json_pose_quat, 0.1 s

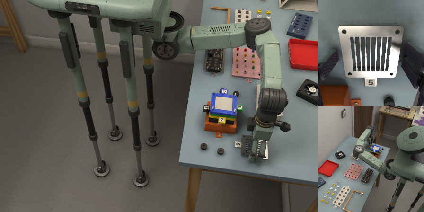R 619 -360 13, 0 0 -100, 6 -100 0, 102. Base. Camera 443 -1081 1025, -15 63 -77, 98 22 0
{"arm": {"position": [0.619, -0.360, 0.013], "rotation": [0.001, -1.000, -0.028, -0.002], "gripper": 0.102}, "base": [0.000, 0.000, 0.000]}

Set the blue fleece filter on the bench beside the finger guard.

{"arm": {"position": [0.617, -0.359, 0.020], "rotation": [0.001, -1.000, -0.017, -0.002]}}
